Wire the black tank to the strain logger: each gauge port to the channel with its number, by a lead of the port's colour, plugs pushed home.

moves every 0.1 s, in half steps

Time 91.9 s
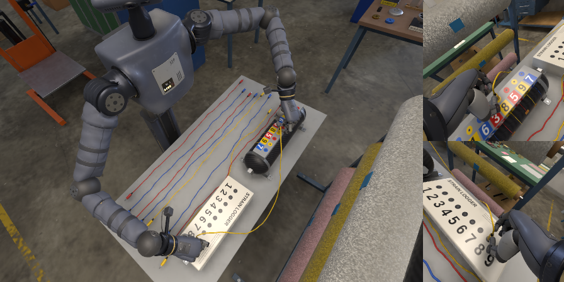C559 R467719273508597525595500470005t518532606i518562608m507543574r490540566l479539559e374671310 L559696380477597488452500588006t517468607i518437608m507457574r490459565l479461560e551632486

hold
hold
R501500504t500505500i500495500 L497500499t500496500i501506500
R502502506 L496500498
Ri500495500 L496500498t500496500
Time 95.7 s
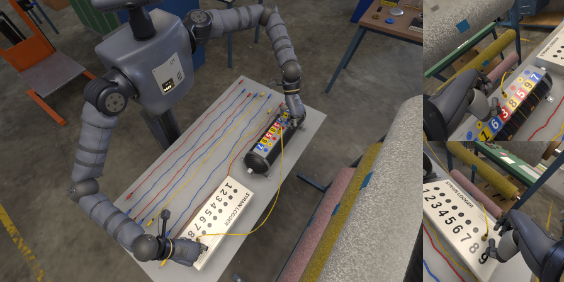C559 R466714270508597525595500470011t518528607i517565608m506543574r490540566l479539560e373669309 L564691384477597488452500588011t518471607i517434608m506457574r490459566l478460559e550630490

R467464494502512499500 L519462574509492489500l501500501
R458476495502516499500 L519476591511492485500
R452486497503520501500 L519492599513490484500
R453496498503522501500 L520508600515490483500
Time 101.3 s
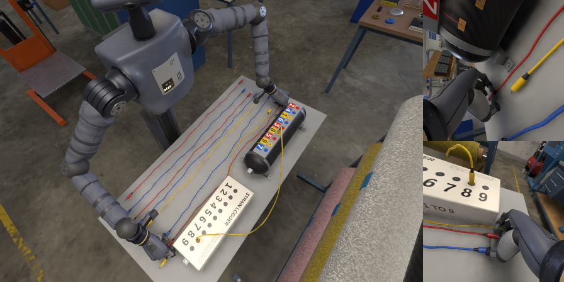C559 R436744273523595521560504420011t517529606i517565608m506543574r490540566l479539560e354676334 L582745455528591532423501564001t518466606i519443608m506456567r490458560l479459554e540636503

R498516501
R498518504
R498518504
Rt499499502
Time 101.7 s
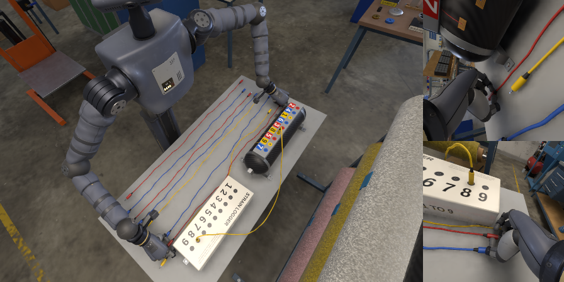C559 R436744272522595521560504420010t518529605i517565608m506543574r490540566l479539560e354676333 L582745455528591532423502564001t518466606i519443608m506457567r490458560l479459554e540636503

hold
R496518505499500498500
hold
Rt498498502
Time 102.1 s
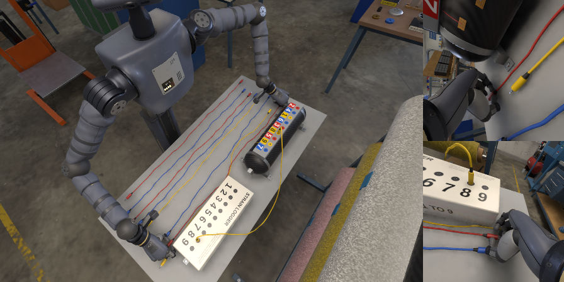C559 R436744272523595521560504420010t519530606i517565608m506543574r490540566l479539560e354676333 L582745455528591532423502564001t518466606i519443608m506457567r490458560l479459554e540636503

hold
R498514504t497498502
R499498503
R500480500t497498502
R494474495t498498501
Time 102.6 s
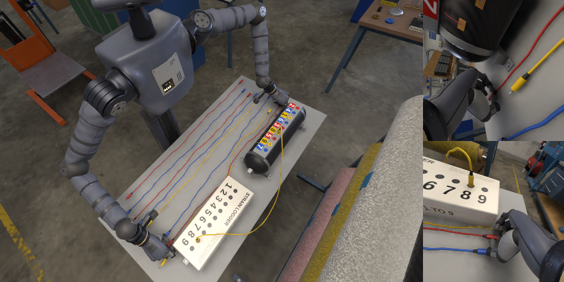C559 R436741272523595521560504420011t516528608i517565608m506543574r490540566l479539560e354675333 L582745455528591532423501564001t518466606i519443608m506457567r490458560l479459554e540636503

R488478493t501500499 Lt500498500i501503499
R491488497500502500500
Rt502501499 Li500503499
R499500498500500500500 Lm500500501
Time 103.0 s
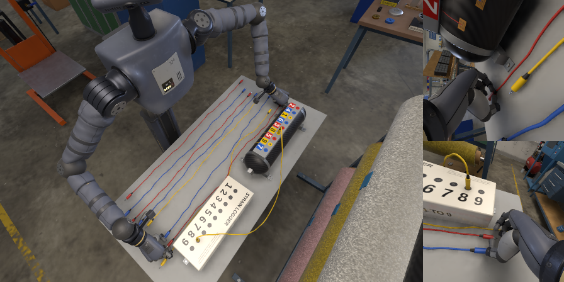C559 R434739271523595521559504420011t517528607i517565608m506543574r490540566l479539560e352674333 L582745455528591532423501564001t518466607i519443608m506457567r490458560l479459554e540636503

hold
hold
R503508505
R510516510
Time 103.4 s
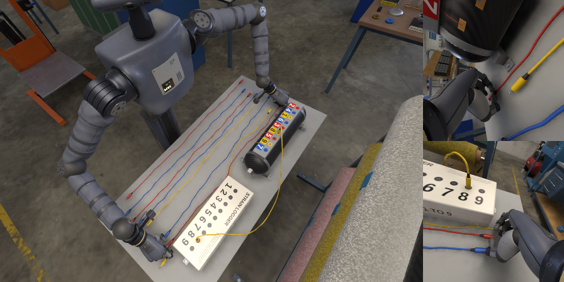C559 R435740272523595521560504420011t518528607i517565608m506543574r490540566l479539560e352674333 L582745455528591532423501564001t518466607i518443608m506457568r490458560l479459554e540636503

R511520512
R510518510
R506516505
R501516502
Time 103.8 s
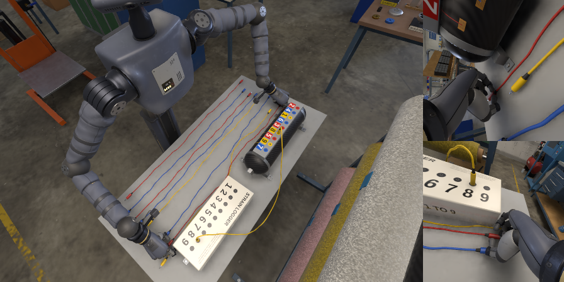C559 R437744273523595521560503420011t518529606i517565608m506543574r490540566l479539560e354676334 L582745455528591532423501564001t518466607i518443608m506457568r490458560l479459554e540636503

R498516501
R498518504t499500500
hold
Rt498500501
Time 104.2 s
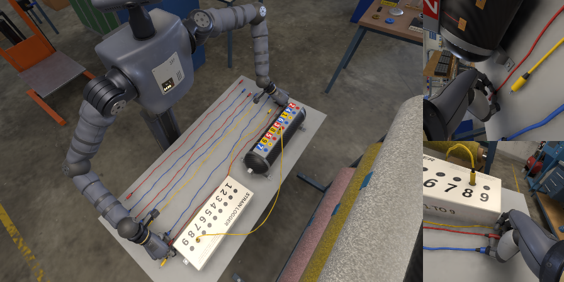C559 R437744273523595521560504420010t519530605i517565608m506543574r490540566l479539560e354677334 L582745455528591532423502564001t518466607i518443608m506457568r490458560l479459554e540636503

hold
hold
Rt497499502 Lt500497499i501503498m500499499
R498506504 Li501504498r500500499
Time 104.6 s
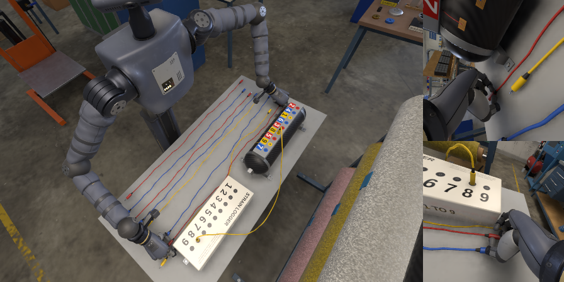C559 R437744273523595522560504420010t519530606i517565608m506543574r490540566l479539560e354677334 L582745455528591532423501564001t518466607i518443608m506456568r490458560l479459554e540636503

R498488501t497498502 Lt500496498m500499498r500500498l500500499
R497476495t497498501 Lm500500498l500500498
R490472490499498498500t500499500 Lm500500498r499499498
R489482491t501500499 Lt500498499m500500499
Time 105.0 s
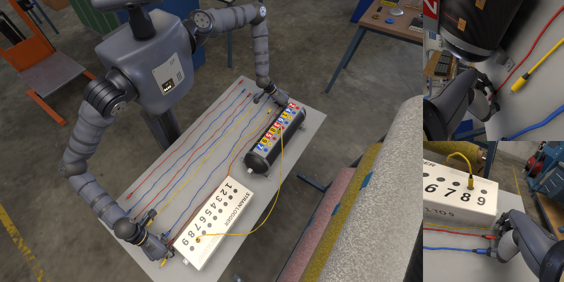C559 R435740272522595522560504420011t516528607i517565608m506543574r490540566l479539560e352674333 L582745455528591532423501564001t518466606i519443608m506456565r490458558l478459553e540636503

Rt502501499 Li500503499m500500501r500500501l501500501
hold
R500500500 Lm500500502r500501502
Ll500500501
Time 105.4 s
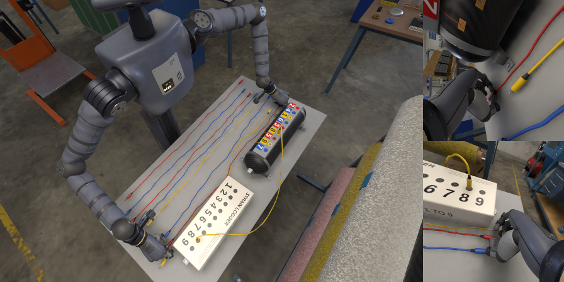C559 R435739272523595522560504420011t517529606i517565608m506543574r490540566l479539560e352673333 L582745455528591532423501564001t517466606i518443608m506456566r490458559l479459554e540636503

R500500500498500501500t499491500i499508500
R503498498495502503500t498486504i498517505
R505498497495504503500t497482512i498518513
R505498497495504503500t498485513i499512511
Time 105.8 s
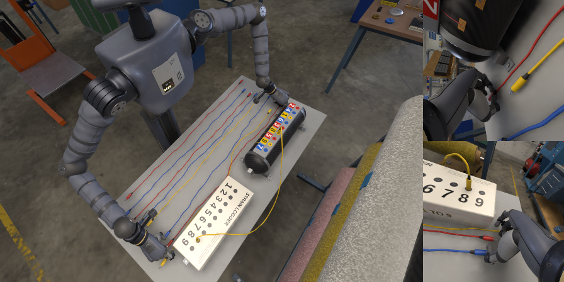C559 R435739271521596518559503419035t515513615i515583617m506543574r490540566l479539560e352674333 L582745455528591532423501564002t517466606i518443608m506456567r490459560l478459554e540636503

R505498497495504503500t498490509i500507507
R505496497495504506500t498496503
R505496497495502506500
R505498497496502505500t501500500
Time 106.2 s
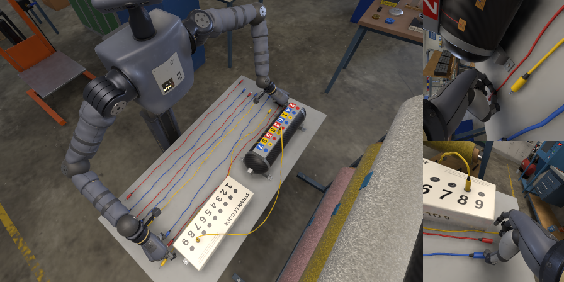C559 R436738270518597514557502418044t513507620i515588621m506543574r490540566l479539560e354676334 L582745455528591532423501564002t517466606i518443608m506456567r490459560l478459554e540636503

R505498497495504503500
R505498497495504503500
R505498497495504506500
R505498497495504506500
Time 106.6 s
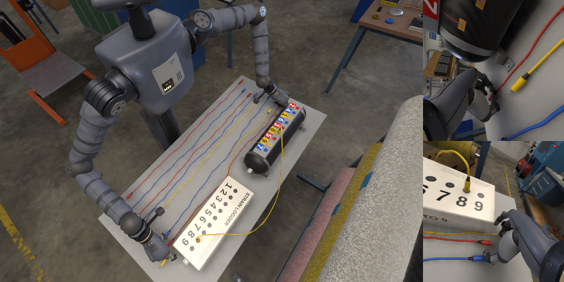C559 R437738269515598511555501416044t515506620i515588621m506543574r490540566l479539560e356678335 L582745455528591532423501564002t517466606i518443608m506456567r490459560l478459554e540636503

R505498497495502503500
R506498498495502503500
R505498497495504506500
R505498497496504505500
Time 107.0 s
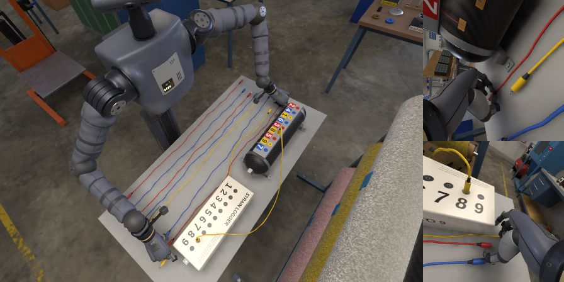C559 R438738268511599506552499415044t515506620i515588621m506543574r490540566l479539560e358680336 L582745455528591532423501564002t517466606i518443608m506456567r490459560l478459554e540636503

R505498497495504503500
R505498497493504505500
R503504498
R502514499
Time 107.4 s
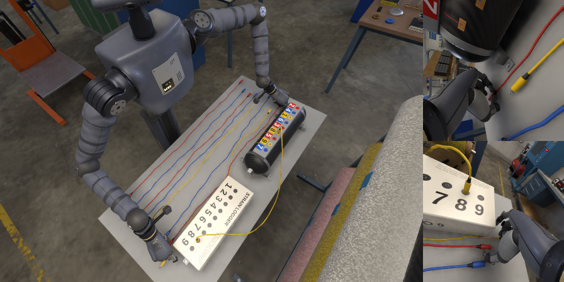C559 R439738268509600503550498414044t515506620i515588621m506543574r490540566l479539560e360682337 L582745455528591532423501564002t517466606i518443608m506456567r490459560l478459554e540636503

R500520500
R500518500
R500514500
R500512500
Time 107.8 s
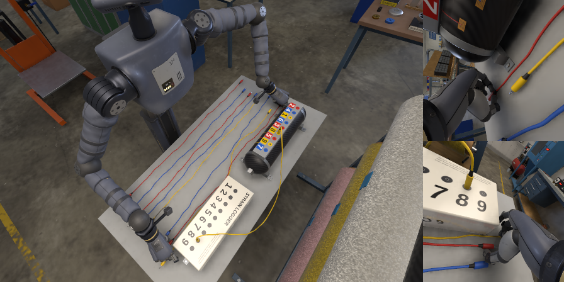C559 R439742267509600503551498414044t515506620i515588621m506543574r490540566l479539560e361683338 L582745455528591532423501564002t517466606i518443608m506456567r490459560l478459554e540636503

R496510505
R490510510
R483508514
R481508515
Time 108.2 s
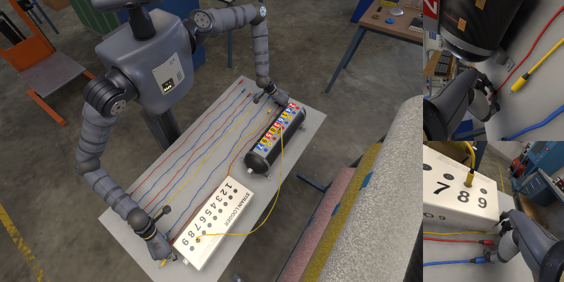C559 R437742269509600503551498414041t516510620i515588621m506543574r490540566l479539560e359683339 L582745455528591532423501564002t517466606i518443608m506456567r490459560l478459554e540636503

R481508515t499496500
R481508515t499495500
R486508512t499494500
Rt498494501 Lm500500501
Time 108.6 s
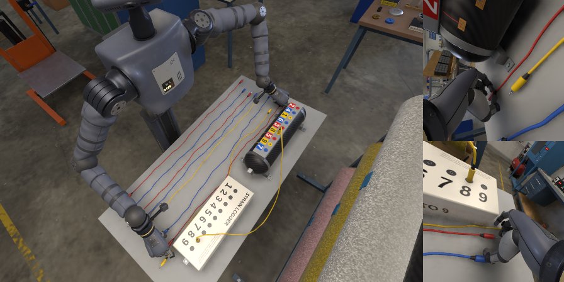C559 R434742271509600503550498414043t516508619i515588621m506543574r490540566l479539560e356682341 L582745455528591532423501564002t517466606i518443608m506456567r490459560l478459554e540636503

hold
R497508502t498495501
Rt498495500
hold
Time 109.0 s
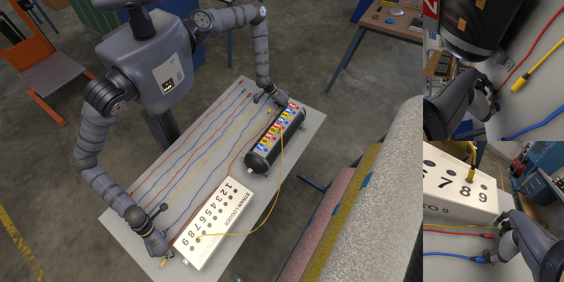C559 R435742271509600503550498414044t515507620i515588621m506543574r490540566l479539560e356682341 L582745455528591532423501564001t517466606i518443608m506456568r490459560l478459554e540636503

R497504502t500501497i500494491 Lt501497499i501504498
R500492500t501512487i501488486 Lm500500499r500499499
R503482498t501513487i501489488 Lt501496499m500500498l500500499
R503484498501498497500t501511490i501490494 Lt500497499r500499498
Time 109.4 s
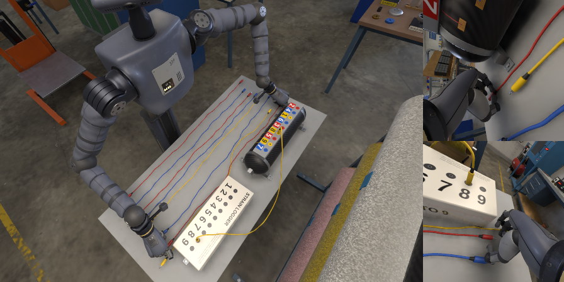C559 R435739271509600503551498414027t516518608i516575608m506543574r490540566l479539560e356682341 L582745455528591532423501564001t518466606i519443608m506456567r490458559l478459554e540636503

R500494500504496495500t501508496i501490499 Lt500498499i500503498r500500499
R499500498504494492500t502510499i501495500 Lm500500501l501500500
R499502498504494492500i500495500 Lr500501501l501500501
R500502500505496494500t500497500i500498500
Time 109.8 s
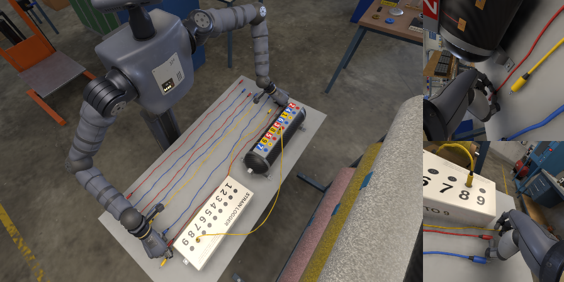C559 R435739271514599507554498416013t518527606i517567608m506543574r490540566l479539560e354679339 L582745455528591532423501564001t518466606i519443608m506456567r490459559l479460554e540636503

R500500500505496494500t499495500i500499500 Lm500500501r500500501
R500500500504496492500t499500500i500498500
R500502500504496492500t500503500
R500500500504494492500t501504500
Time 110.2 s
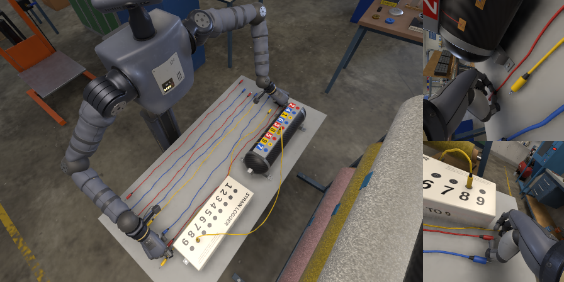C559 R435740271518598510556498417014t517525607i517566608m506543574r490540566l479539560e352676337 L582745455528591532423501564001t518466606i519443608m506456567r490458560l479459554e540636503

R500500500504494492500t501502499i501497499
R498502501505496494500t501507498i501493497m500500498r500500498l500500498
R500500500505496494500t500501500i500499500m500500501r499500500l501500500
R500500500504496492500i499502501m500500501
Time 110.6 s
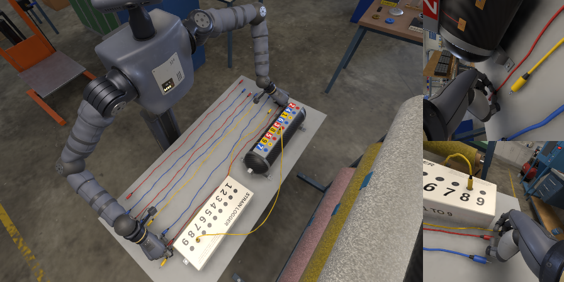C559 R435739272524596515560498420008t518530606i518562607m506543574r490540565l479539559e351673334 L582745455528591532423501564001t518466606i519443608m506456567r490458560l479459554e540636503

R499502498504496492500t500498501r500500501l500500501
hold
hold
hold
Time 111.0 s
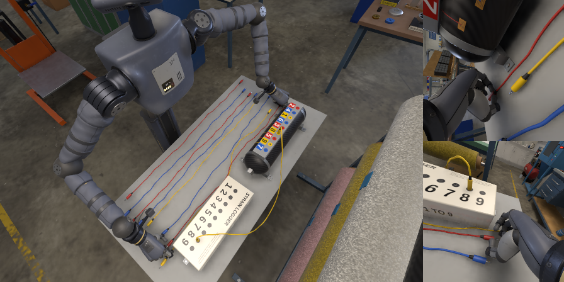C559 R435740272526595517561498420011t518528606i518565608m506543574r490540566l478539560e350672333 L582745455528591532423501564001t518466606i519443608m506456567r490458560l479459554e540636503

R506514508502500503500
R510528515506500505500
R508528512505500504500
R502518503
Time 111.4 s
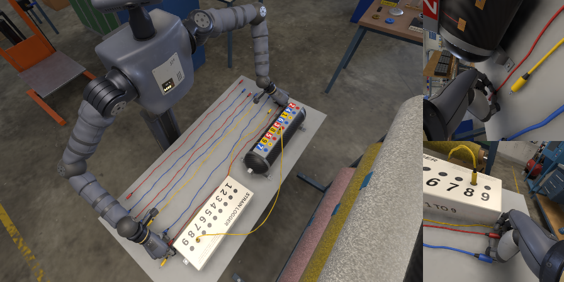C559 R436744274524595520561502421011t518528606i518565608m506543574r490540566l478539560e352674333 L582745455528591532423501564001t518466606i519443608m506456568r490458560l479459554e540636503

R500512500
R500508500
R498506501
Ri500501501
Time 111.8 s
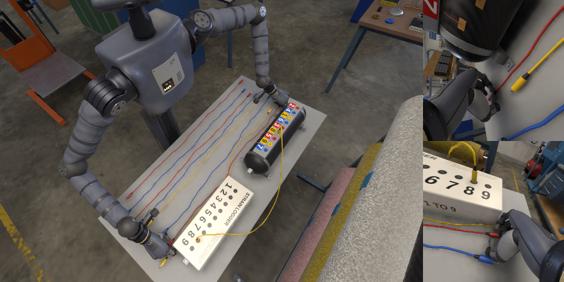C559 R437745274524595520561501420010t518528606i518564607m506543574r490540566l478539560e353674333 L582745455528591532423501564001t518466606i519443608m506456568r490458560l479459554e540636503

R498506501501500502500
hold
Ri499502501
R499504503501496502500t500504500i500497501
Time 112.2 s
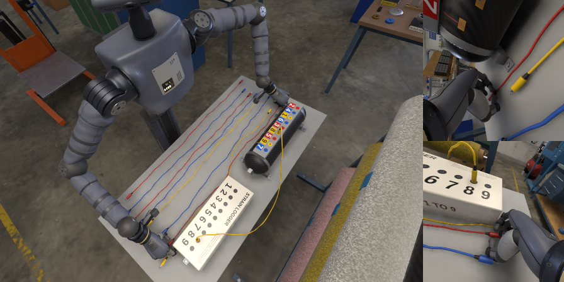C559 R437745274524595520561501421010t518528606i518564607m506543574r490540566l478539560e353674333 L582745455528591532423501564001t518466606i519443607m506456568r490458560l479459554e540636503

R501502502501484502500t500505500i500496501
R500502500501474502500
R500500500500480500500t500503500i501495500e499474470
Ri501495500
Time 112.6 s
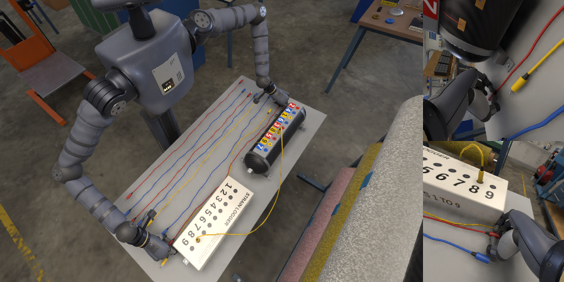C559 R437745273521595522571501429003t518534606i518560608m506543574r490540566l478539560e353670327 L582745455528591532423501564001t518466606i519443608m506456568r490458560l479459554e540636503

R499502503t500502500i501495500
Rt500502500i500495500
R499502503t500498500i500499500
Rt500501499i500496498m500500499r500500499l500500499
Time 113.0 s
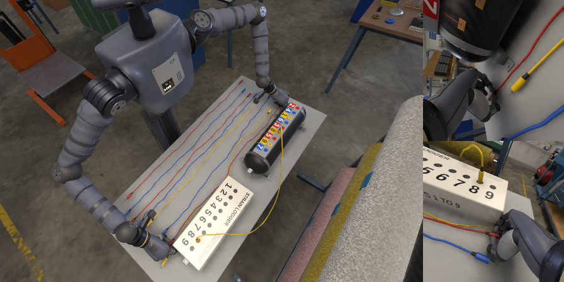C559 R437745273521595523571501429001t518534607i518558609m506543574r490540566l478539560e353670327 L582745455528591532423501564001t518466606i519443607m506456568r490458560l479459554e540636503

Rt500503498i501495497m500500497r500500497l501500497
R499500503t500506497i501494497 Lt500497499i501504498r500500501
R499486503t501509495i502491495m500500497r500500497 L500494500t500494498i501506497m500500499r500500499
R502468503t502513493i503487493m500500497r500500497l501500498 L503484501i501507497m500500497r500499498l500499498
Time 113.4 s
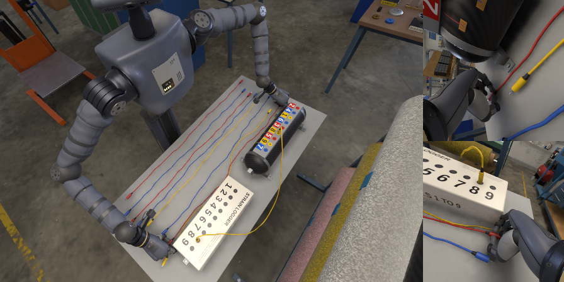C559 R436744274520595523571502429000t518535606i519556607m506543571r490540563l479539557e352669327 L582744455528591532423501564001t518466606i519443608m506456567r490458560l479459554e540636503

R505446504m500500497l501500498 L506472501496502505500
R507430503t501513493m500500497r500500497l500500498 L508460504492504510500m500500497r500499497
R511418505i503487492m500500497r500500497l500500498 L511440505487504516500t501493497m500499498l500500498
R517414508m500500497l500500498 L507424500483506521500
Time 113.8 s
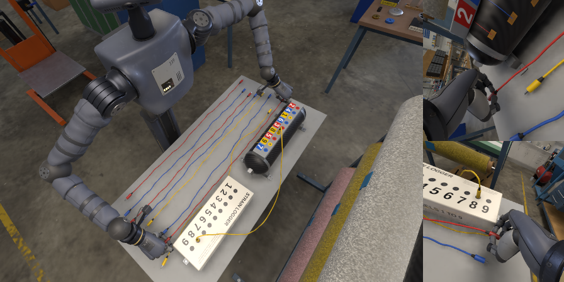C559 R437729274520595523570502429000t518535606i519556608m506543567r490540559l479539554e348662325 L583733455520595525425499566001t518466607i518444608m507455563r490457557l478459552e537629509

R524422510m500500497r500501498l500501498 L502420492481508522500i502507496
R521440510500498500500 L500422486481508522500
R522452511503498498500t500510495i502491494m500501498r500501498l500501499 L495422475480506524500
R525458512505498497500t500506498i501494497m500501498r499501498l500501499 L487420463480506524500
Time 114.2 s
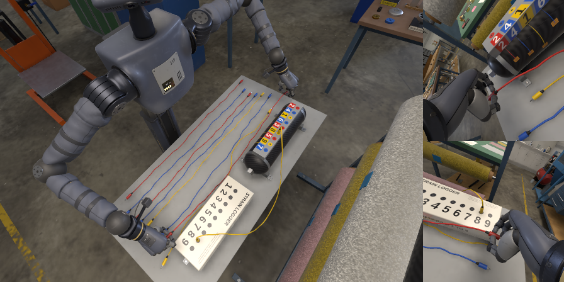C559 R442716277521595524571502430000t518535606i519556608m506544564r491541557l479540552e346658323 L582716450504599509429496570001t518466607i520444608m506455563r490457556l478459551e528622518

R528462512504498495500t500506497l500501499 L478420454481508525500i500507495
R533468516505498494500m500501499r499501499l500501499 L476422446479510526500
R535474520507496493500r500502499l500501499 L474426440479510526500t501491496i501508495
R536478521506496491500 L473428436479508526500t501490495i502510494
